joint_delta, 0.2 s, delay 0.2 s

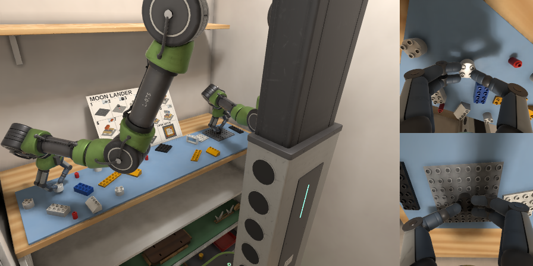R joints 6 3 96 -40 -90 -102, 487 -333 34, 1 -2 -100, -6 100 -2, 16, tips 0 -17 128, 12 16 130, -12 16 130. L joints 39 17 78 40 -103 83, 491 470 41, 0 0 -100, 42 -91 0, 15, tips 0 16 129, 12 -16 131, -12 -16 131. Torso joints 674. Base. Camera -393 564 626, 68 -59 -44, -64 -76 3

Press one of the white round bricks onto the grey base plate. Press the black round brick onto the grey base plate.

R500490583498445454505t500499500i500503500m500503500 L368396719524472643485t500492495i500505497m500505497 B500500500
